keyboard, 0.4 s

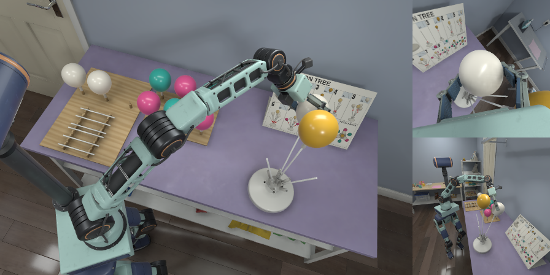R 389 779 542, 68 73 -8, 55 -58 -60, 99. Base. Camera 1225, 4 87 49, 100 -5 0

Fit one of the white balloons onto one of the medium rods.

> a2 f16 s5 x5
